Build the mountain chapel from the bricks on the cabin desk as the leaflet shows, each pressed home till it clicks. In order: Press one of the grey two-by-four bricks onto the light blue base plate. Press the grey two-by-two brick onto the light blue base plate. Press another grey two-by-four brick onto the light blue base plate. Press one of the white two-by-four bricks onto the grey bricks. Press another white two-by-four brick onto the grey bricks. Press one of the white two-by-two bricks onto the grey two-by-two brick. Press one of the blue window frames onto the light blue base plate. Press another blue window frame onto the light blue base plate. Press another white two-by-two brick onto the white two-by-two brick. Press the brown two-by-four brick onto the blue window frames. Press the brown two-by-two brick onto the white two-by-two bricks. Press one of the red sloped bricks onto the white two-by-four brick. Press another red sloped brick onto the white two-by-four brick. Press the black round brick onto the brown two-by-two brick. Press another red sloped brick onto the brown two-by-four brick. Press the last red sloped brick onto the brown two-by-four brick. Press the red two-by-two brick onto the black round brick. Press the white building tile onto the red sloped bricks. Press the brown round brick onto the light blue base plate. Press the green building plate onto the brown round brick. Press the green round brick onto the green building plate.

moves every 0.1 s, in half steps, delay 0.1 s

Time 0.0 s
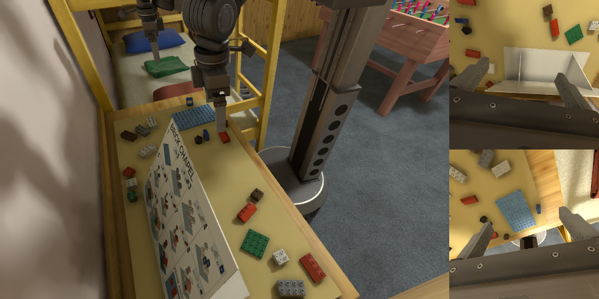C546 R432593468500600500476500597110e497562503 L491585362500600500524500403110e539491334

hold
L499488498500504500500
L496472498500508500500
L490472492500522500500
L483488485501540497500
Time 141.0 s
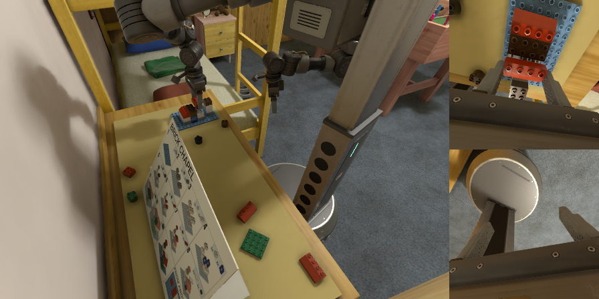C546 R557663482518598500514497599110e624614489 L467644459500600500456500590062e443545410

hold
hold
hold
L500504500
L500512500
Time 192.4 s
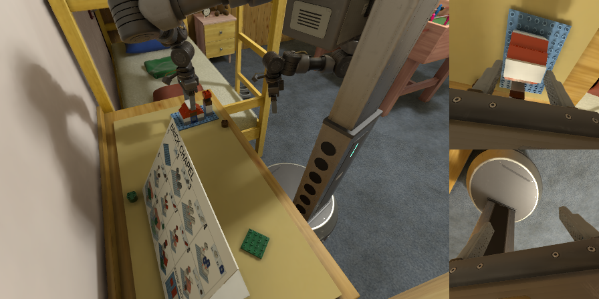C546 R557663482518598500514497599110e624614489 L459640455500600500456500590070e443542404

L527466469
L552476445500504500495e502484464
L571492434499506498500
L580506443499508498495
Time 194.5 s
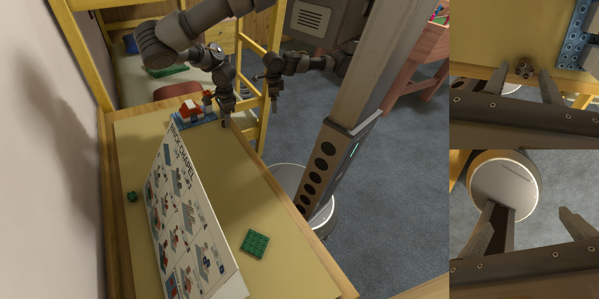C546 R557663482518598500514497599110e624614489 L496659444500600499466501594051e450563411

L500516500
hold
hold
L500498500500500500460
L500498500500500500460
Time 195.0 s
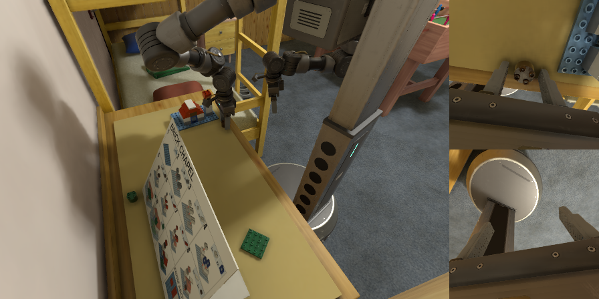C546 R557663482518598500514497599110e624614489 L496662444500600500466500594051e451564411

L501500502500500500460
L500500500500500500460
L500500500500500500468
hold
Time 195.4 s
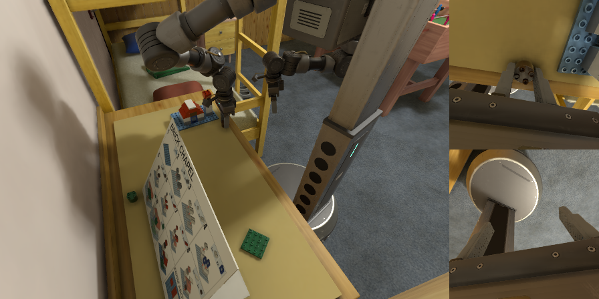C546 R557663482518598500514497599110e624614489 L496661444500600500466500594030e451564411

L500496500
L497476502500504500500
L491450504500510500500
L478422510500520500500
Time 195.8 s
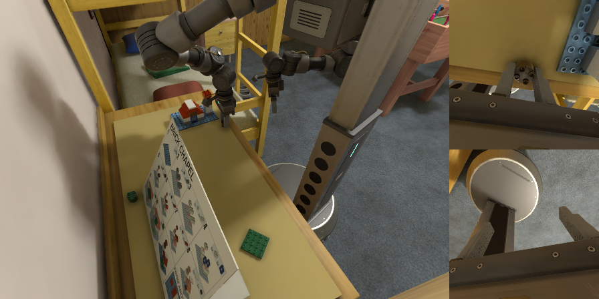C546 R557663482518598500514497599110e624614489 L496658445500600500468500595030e449561411

L466404514500528500500
L457396515500534500500
L452400516497536499500e470410506
L441408521497538499500e474404501
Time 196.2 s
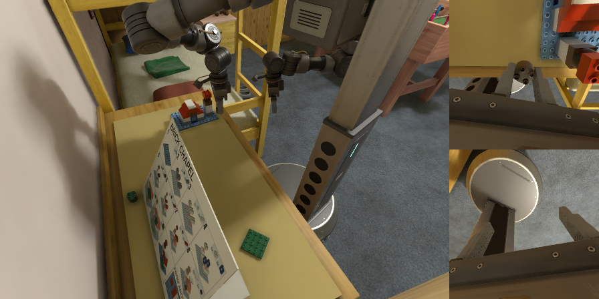C546 R557663482518598500514497599110e624614489 L489639447500600501488499599030e443545411

L429422527498540501500e481416486
L415446532500540500500e491440472
L402468533500540500500e495458472
L394488536500538500500
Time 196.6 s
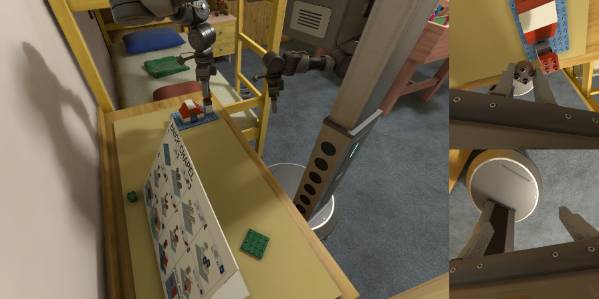C546 R557663482518598500514497599110e624614488 L473625453500600500516500599030e441531407

L392500540500536500500
L400516537500536500500
L411532532501540502500
L429558524501542502500
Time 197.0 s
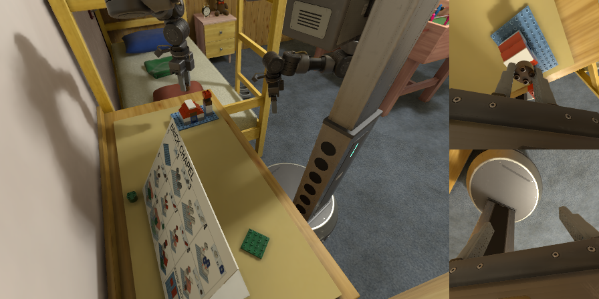C546 R557663482518598500514497599110e624614488 L452626460501600499542500591030e441531408

L449580518501540502500
L469596512501536502500
L485598506501530502500
L495588503501520502500
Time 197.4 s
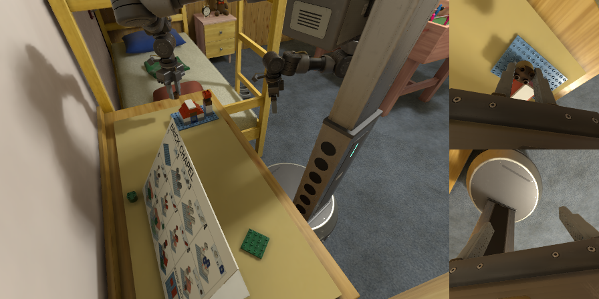C546 R557663482518598500514497599110e624614489 L442642464501600500565500576030e442540414

L500572500501510502500
L502550499
L502530499
L502516499
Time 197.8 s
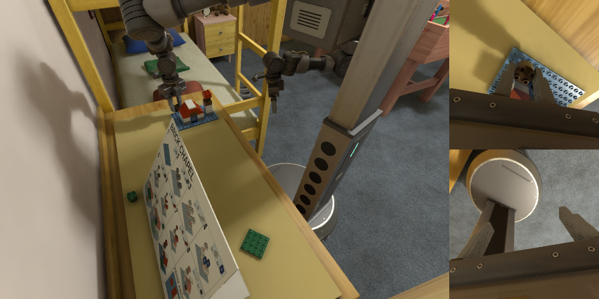C546 R557663482518598500514497599110e624614489 L441655464500600500570500572030e444547417

L502512499
hold
L501502502
hold
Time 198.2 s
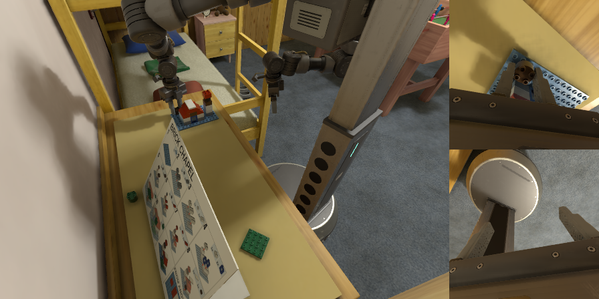C546 R557663482518598500514497599110e624614489 L441658464500600500570500572030e444548418

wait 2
L500502500
L500504500
L500506500
L500506500
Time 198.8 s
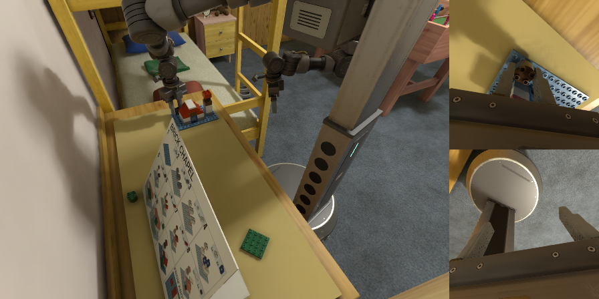C546 R557663482518598500514497599110e624614488 L441658464500600500570500572030e444548418

hold
L500504500
L500508500
L500512500
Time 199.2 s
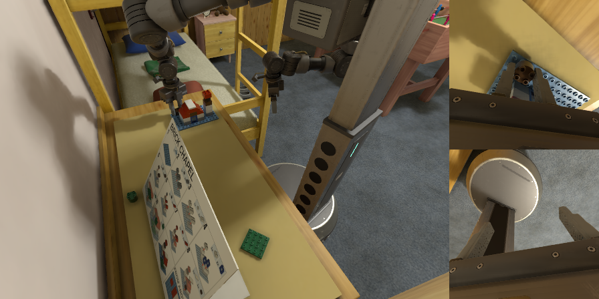C546 R557663482518598500514497599110e624614488 L441659464500600500570500572030e445548418

L500516500
L500520500
L500516500
hold
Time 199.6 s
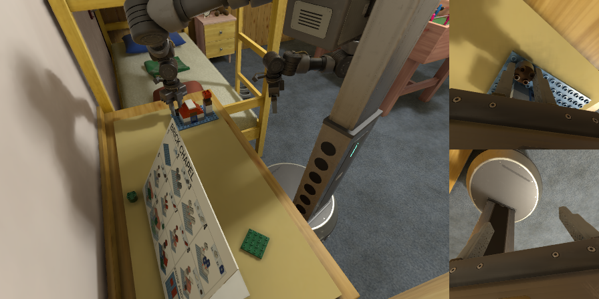C546 R557663482518598500514497599110e624614489 L441660464500600500569500572030e445549419

hold
L500508500
L500502500500502500510
L500500500500502500508
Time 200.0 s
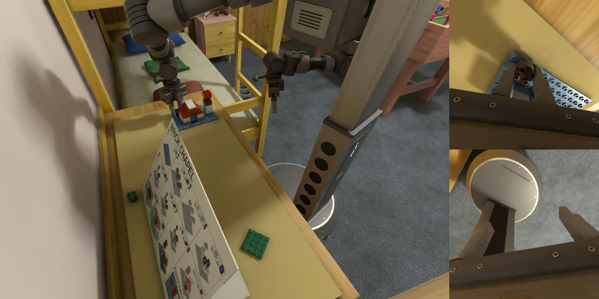C546 R557663482518598500514497599110e624614489 L441660464500600500570500572034e445549418

hold
hold
L502494499
L502476499
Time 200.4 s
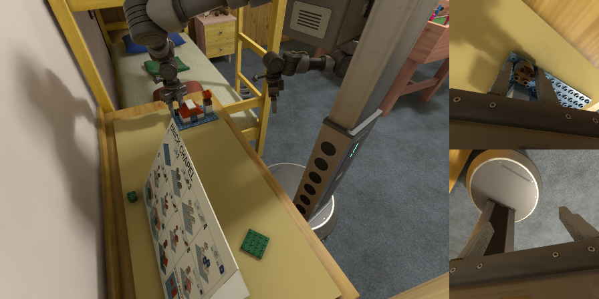C546 R557663482518598500514497599110e624614488 L441660464500600500570500571038e445549418

L500454500
L500434500
L502424496500498500505
L510414483500496500500
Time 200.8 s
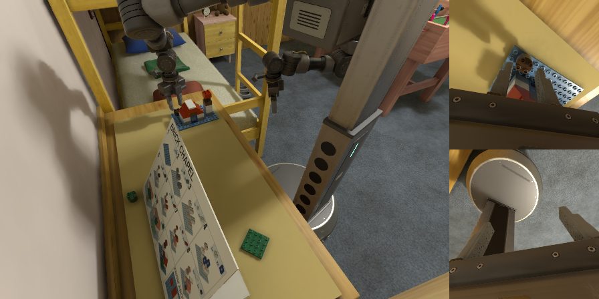C546 R557663482518598500514497599110e624614488 L442647464500600500570500572042e443542414

L520414462499494498505e490448451
L532438434499494498500e496456430
L545468411499494498504
L552488399500494500500
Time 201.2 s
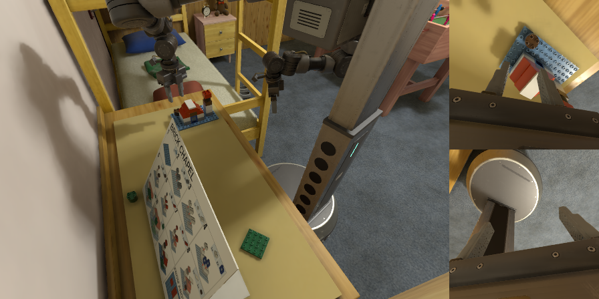C546 R557663482518598500514498599110e624614488 L448634452500600500567500574051e442533400

L552496396500496500504
L552500396499496498500
L554502398499494498503
L554502398
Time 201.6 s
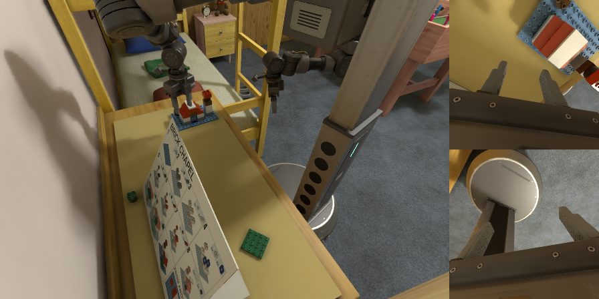C546 R557663482518598500514497599110e624614488 L459634430500600500564500577058e446532380

L552500399500496500504
L554500398500494500500
L554500398500494500504
L552500396500494500500
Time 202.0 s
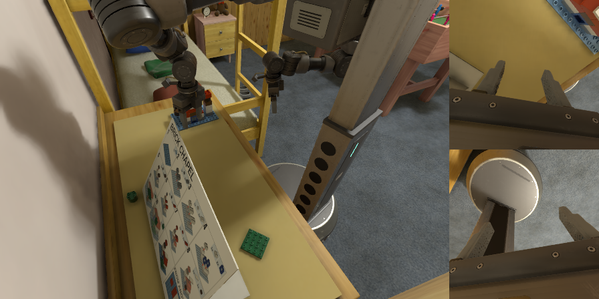C546 R557663482518598500514497599110e624614488 L470634409500600500561500579066e455528361

L551502397
L552506399499496498500
L553510401499494498505e558462433
L552514399500494500500e553460447
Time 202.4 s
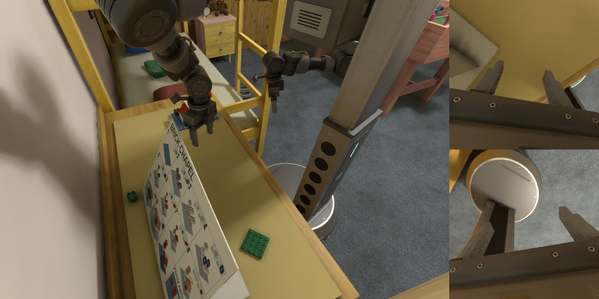C546 R557663482518598500514497599110e624614488 L480635388500600499558500581071e467520346

L553520401500494500500e537464465
L552524399500496500500e512474492
L549526401500494500503e491486508
L547526402e474508525
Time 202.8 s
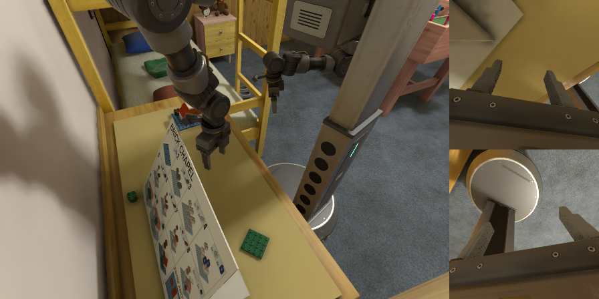C546 R557663482518598500514497599110e624614488 L491640367500600499555501583074e471514343

L548526404501494502500e469532529
L550524403e470556528
L549524401501494502504
L549526401e489588520
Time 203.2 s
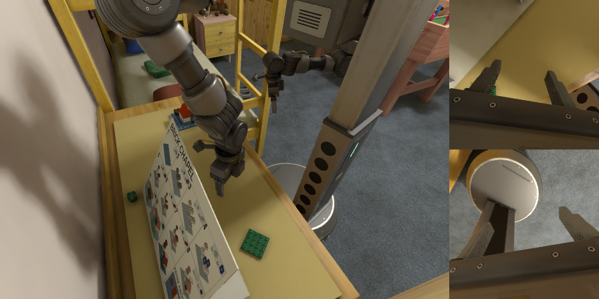C546 R557663482518598500514497599110e624614489 L502645346500600499552500585078e465524349

L548526404501494502500e509590503
L553526401500494500500e531584486
L553524401500494500504e543576478
L548522411e548558472
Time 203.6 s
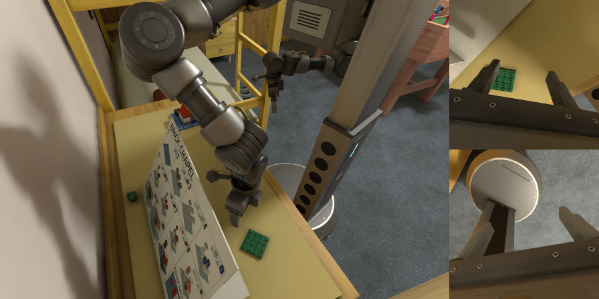C546 R557663482518598500514497599110e624614488 L512651326500600500549500587082e469542347

L541520426498496501500e548544472
L527516447e539526476
L514516471
L507510488
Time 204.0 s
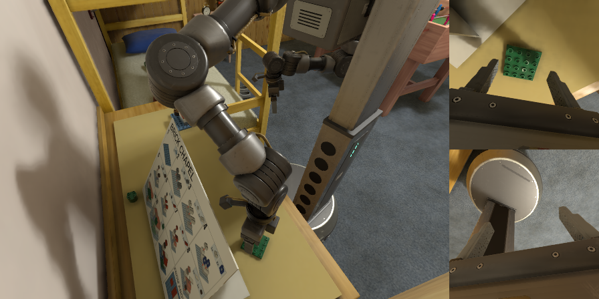C546 R557663482518598500514497599110e624614488 L518655315500600500547500588082e478548342

hold
hold
L500500500
hold
L499510498500498500500
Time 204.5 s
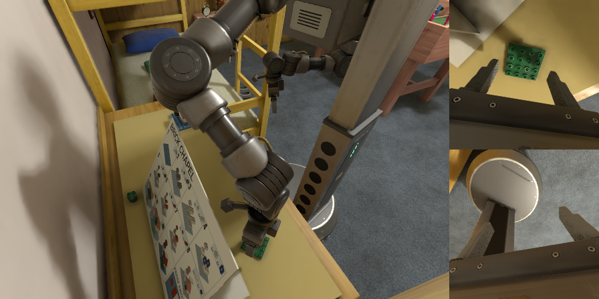C546 R557663482518598500514497599110e624614489 L518655314500600500547500588082e478549342

L499526498
L498536501
L498534501
L500522500
